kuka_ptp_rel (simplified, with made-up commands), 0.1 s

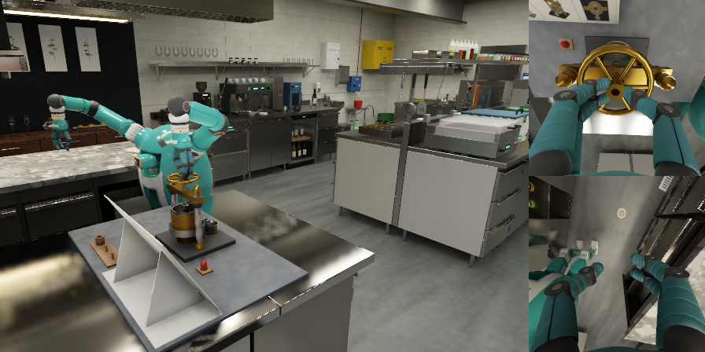R joints 133 97 -104 105 117 -101 113, 365 -381 259, 0 -1 -100, 16 -99 1, 37, tips 0 -28 145, 12 26 147, -12 27 147. L joints 131 91 -111 59 -71 108 -115, 409 575 299, 0 0 -100, -27 -96 0, 14, tips 0 16 144, 12 -16 146, -12 -14 146. Torso joints 485. Base. Camera 1219 1501 658, -78 -55 -30, -58 82 0

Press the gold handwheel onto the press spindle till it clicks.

R: GRIP(37.8)
L: SET_thumb({thumb_x 0.0, thumb_y 5.8, thumb_z 1.7})
L: SET_index({index_x 0.0, index_y -4.7, index_z 1.2})
L: SET_middle({middle_x 0.0, middle_y -4.6, middle_z 1.1})
